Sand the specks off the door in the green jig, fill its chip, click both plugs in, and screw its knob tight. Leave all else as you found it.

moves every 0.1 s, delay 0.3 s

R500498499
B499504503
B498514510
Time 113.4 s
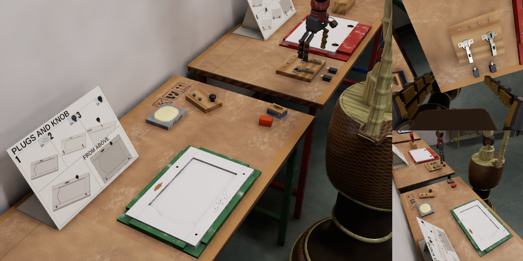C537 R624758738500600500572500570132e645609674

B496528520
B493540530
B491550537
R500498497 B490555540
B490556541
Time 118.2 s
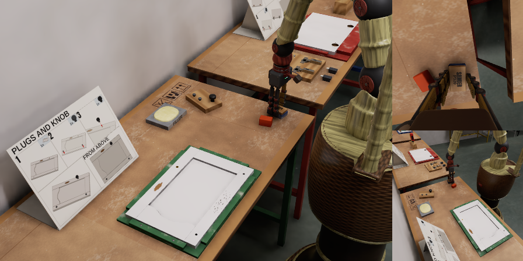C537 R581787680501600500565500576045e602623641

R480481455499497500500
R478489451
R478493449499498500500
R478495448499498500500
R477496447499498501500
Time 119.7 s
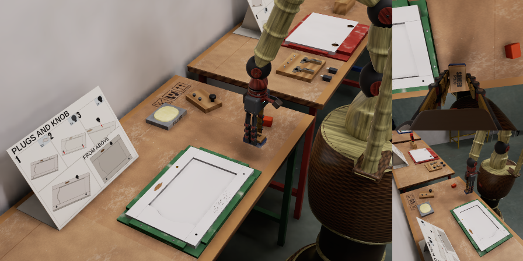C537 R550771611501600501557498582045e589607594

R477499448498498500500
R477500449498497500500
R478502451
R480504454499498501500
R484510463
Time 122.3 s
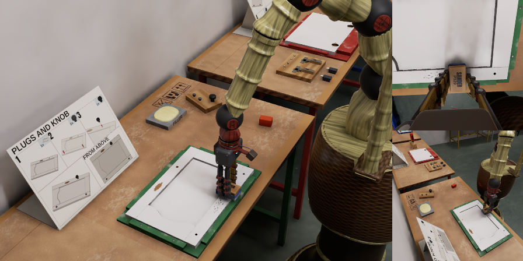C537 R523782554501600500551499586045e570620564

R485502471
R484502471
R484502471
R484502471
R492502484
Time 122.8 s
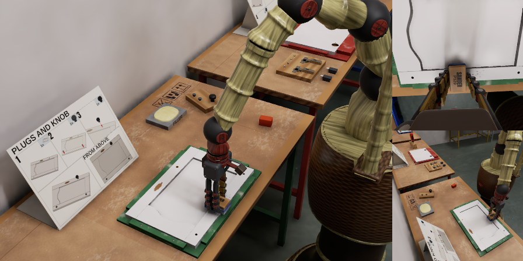C537 R514782540501600501551499586045e567624555

R506502506
R517502523
R522502531
R522502532
R521502531
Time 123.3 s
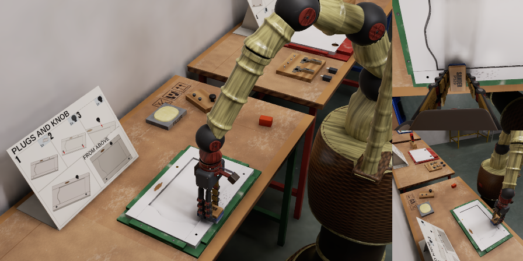C537 R509782531500600500551500586045e565627551

R521502530
R521502530
R522502530
R522502530
hold
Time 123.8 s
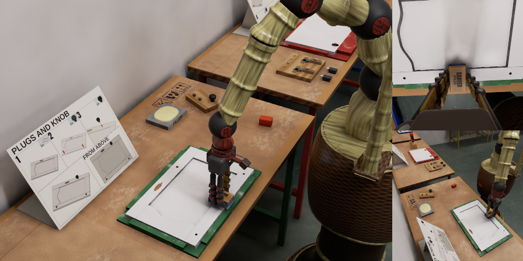C537 R518782547500600500551500586045e568622559

R500502495
R489503478
R484503470
R484503470
R484503471
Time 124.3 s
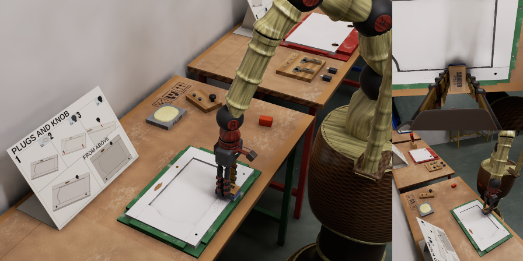C537 R523782554500600501551499586045e570620564

R485503472
R485502472
R484502471
R484502471
hold
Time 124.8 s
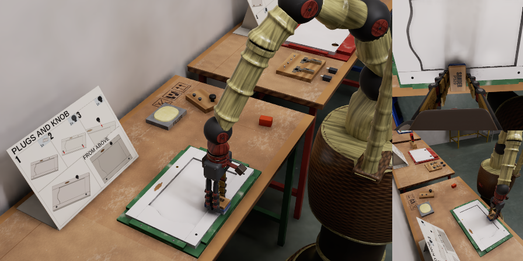C537 R514782540500600501551499586045e567624555

R505502504
R514502520
R519502527
R520502528
R519502527
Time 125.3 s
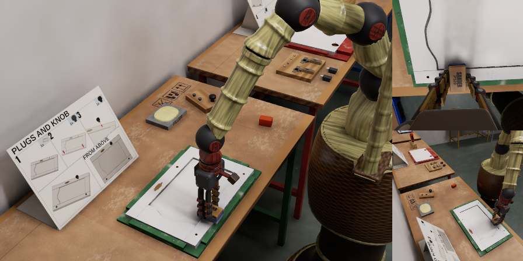C537 R509782531500600500551500586045e565627550

R519503526
R519503526
R520503526
R519503526
R520502527
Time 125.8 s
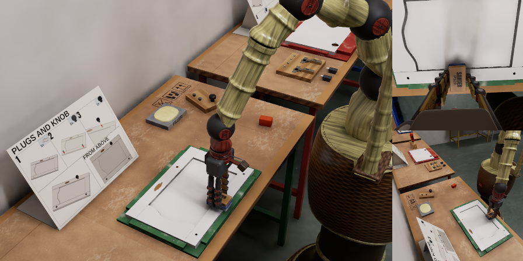C537 R517782545500600500551500586045e568623558

R519502527
R519502526
R519503526
R519502526
R520502526
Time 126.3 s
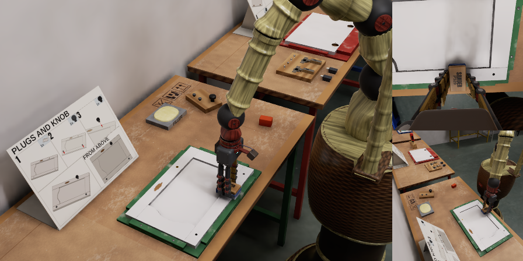C537 R525782558500600500551500586045e571620565

R516502521
R510502511
hold
hold
R504492503
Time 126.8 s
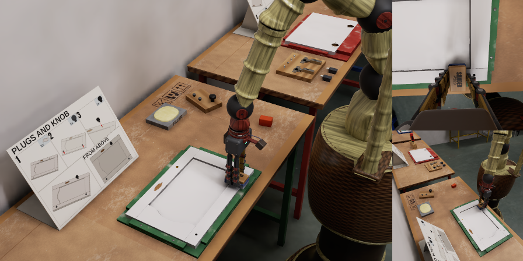C537 R532782570500600500551500586045e574618572

R506482508
R511475520500501500500
R517476533500502500500
R521482543500502500500
R522489547500502499500
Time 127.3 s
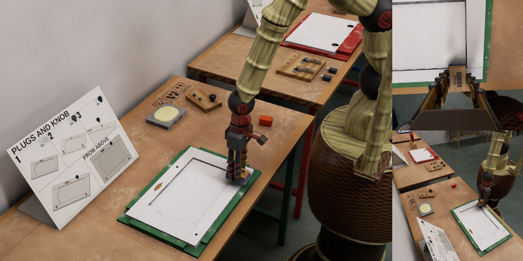C537 R533778572500600500551500586045e576615574

R523494549501503499500
R523497550
R524498550501502500500
R524498550501503500500
R524498551
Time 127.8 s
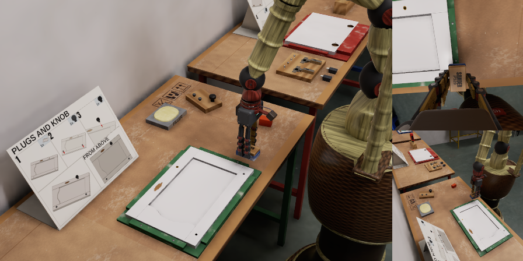C537 R544772596500600499555501584045e587608586

R524499551501502499500
R524499551501503499500
R524499551
R524499551502502500500
R524499551502503500500
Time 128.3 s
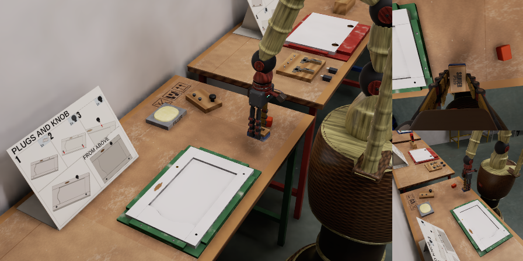C537 R556772622500600499558501581045e593608601

R524499550
R523500550501502499500
R522502549501502499500
R521504547501502499500
R520506543501502499500
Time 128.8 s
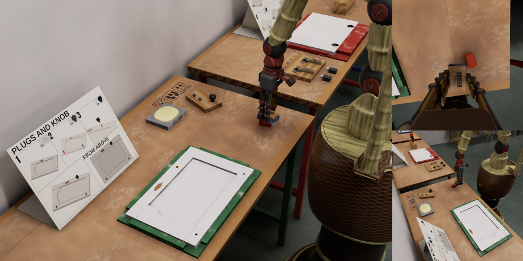C537 R568772649500600500561501579045e600609615

R519509539501502500500
R516513534501502500500
R514517529
R509522520
R505524510501501500500
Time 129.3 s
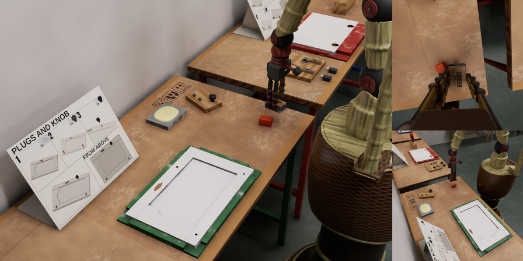C537 R578776672500600499564501576045e605614629

R502521503
R501514500501500500519
R500507499
hold
hold
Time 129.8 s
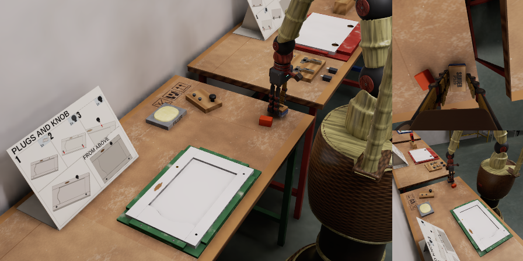C537 R581787680500600500566500575045e604623640

hold
hold
hold
hold
hold
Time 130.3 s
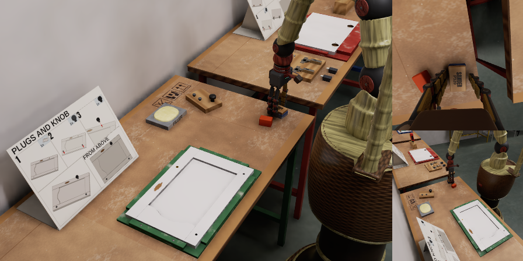C537 R581788680500600500565500576064e603625641

hold
hold
hold
R500498498
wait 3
R501490498
R500479498
R497468495500498500500
R493465490500494500495
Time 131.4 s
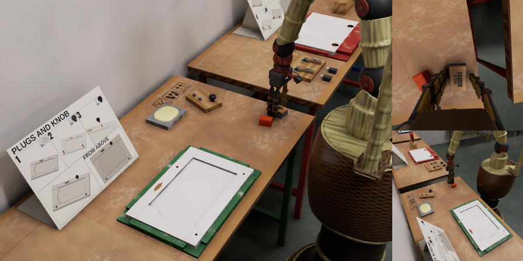C537 R581788680500600500565500576064e603625641

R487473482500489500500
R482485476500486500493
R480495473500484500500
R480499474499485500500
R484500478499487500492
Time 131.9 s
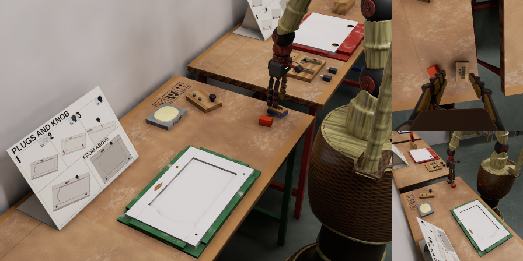C537 R578775676500600501559499581064e605615632

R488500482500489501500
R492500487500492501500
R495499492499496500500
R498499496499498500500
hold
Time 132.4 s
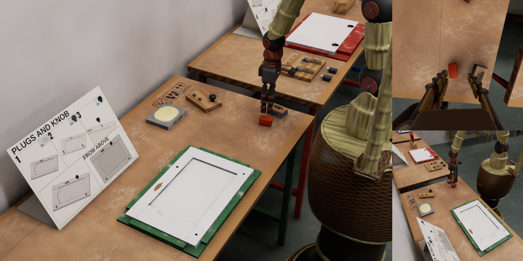C537 R568774664501600501536499593055e600614625

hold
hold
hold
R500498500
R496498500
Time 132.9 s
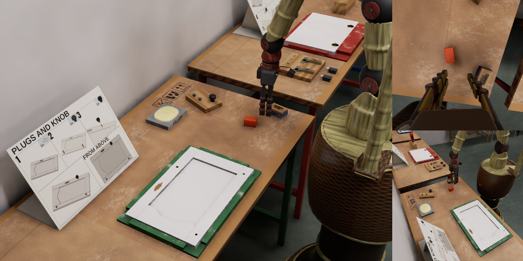C537 R567775661501600500532500595055e599614624

R487499499500499500500
R477499499500497500500
R469499499500496500500
R468504498500497500497
R473512498500497501500
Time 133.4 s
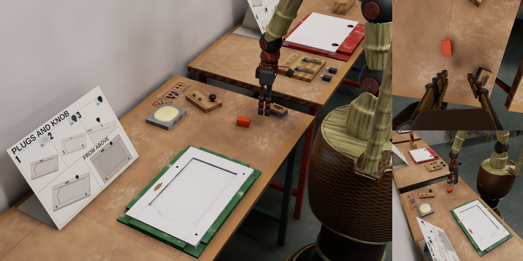C537 R566775661500600500532500595055e598614624

R482519499500498501493
R492522500
R499521500500500501467
R502516499
R502510499
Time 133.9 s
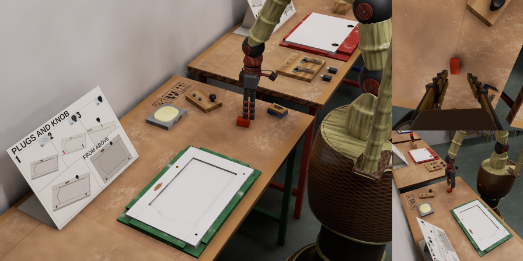C537 R550780661501600500526500596051e588620625

R501504500
hold
hold
hold
R499489501
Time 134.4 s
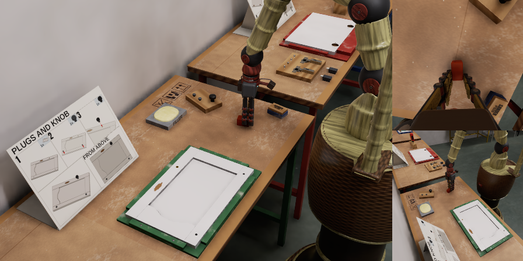C537 R549787661500600500526500596030e584626628

R496477502
R485469503
R473469505500501500500
R460475508500502500500
R454483510500502500500
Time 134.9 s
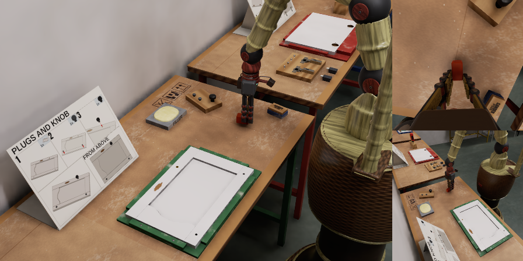C537 R548783661500600500526500596027e586623627

R450490511500502500500
R449492511500502501500
R448495511500502501500
R448497511501502501500
R447498511501503501500
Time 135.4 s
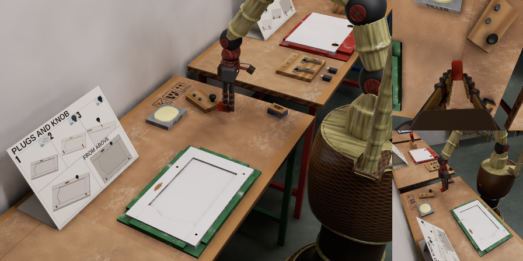C537 R527773665501600500529500596027e580623624

R447499511500503501500
R447499511500502501500
R447499512500502501500
R450500511501502501500
R454503510501502502500
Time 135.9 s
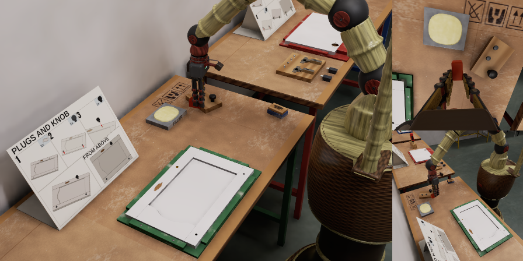C537 R499772671501600500534499594027e565635626

R462508508
R472512506500501501500
R487514504500501501500
R497512502
R502506500
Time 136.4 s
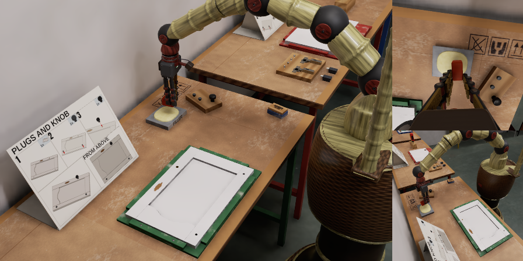C537 R472774676501600500537499593027e552654629

hold
hold
hold
hold
hold
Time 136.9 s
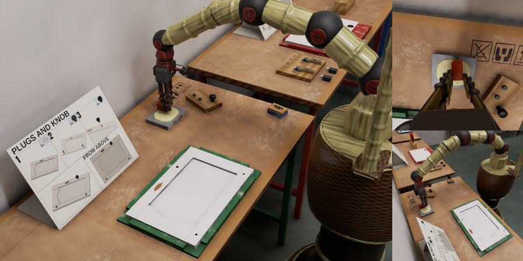C537 R469779677500600500537500593027e549660630

R503497501
hold
hold
hold
R501499500
R502503500
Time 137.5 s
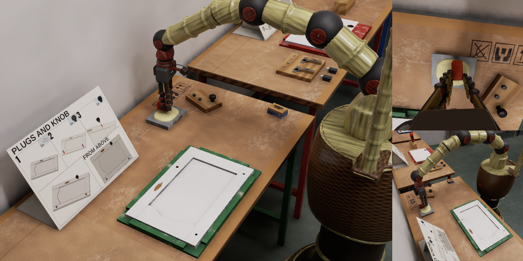C537 R469779677500600500537500593027e549660630

R502507500
R501507499
R499506498
R498505495
R495504492
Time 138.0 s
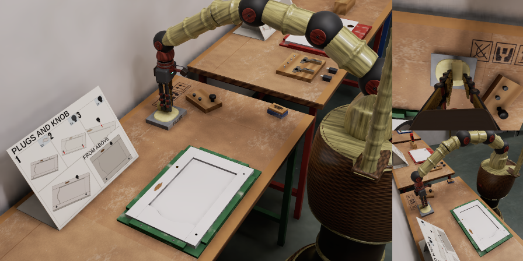C537 R469780677500600500537500593027e549661630

R494503489
R495503487
R496502488
R497502489
R498502492
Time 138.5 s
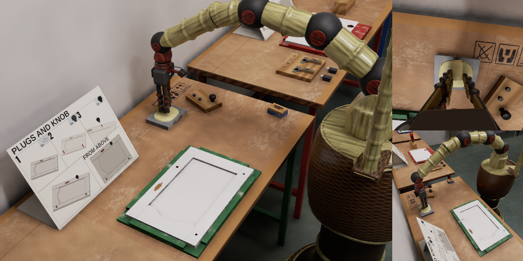C537 R467780675501600500537499593027e548663629

R500502494
R501502496
hold
hold
R502494494
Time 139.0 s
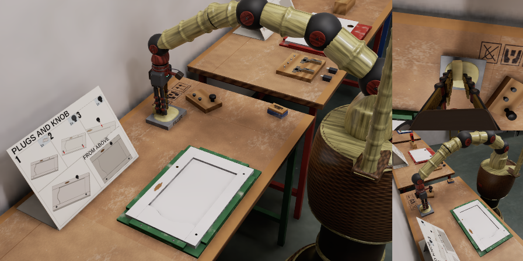C537 R464780671500600501537499593027e547662627

R502486487
R502482473500501500500
R504485458500502500500
R505492449500503500500
R504495447500503500500
R504498447
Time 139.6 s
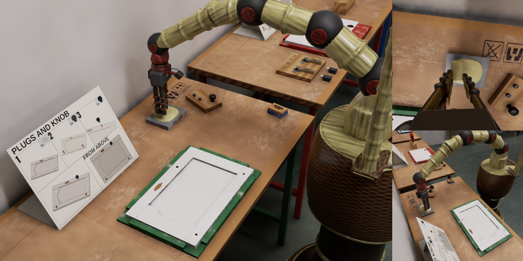C537 R464777665500600500538500593027e547656623

R504498447499502500500
R505498447499503500500
R504497447
R504498447499502500500
R504498447499503500500
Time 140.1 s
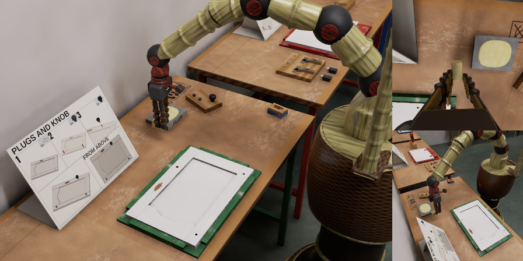C537 R466775640500600501541499591027e548646609

R504498447
R504497447500502500500
R504497447500503500500
R505498447
R504498448499502500500
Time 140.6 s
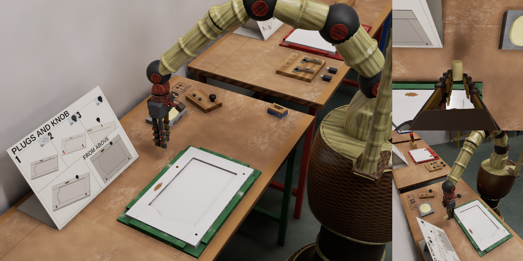C537 R468775611500600501546499589027e549640594

R504500451499502500500
R503504459499502500500
R503507469499502500500
R502509484
R502509495
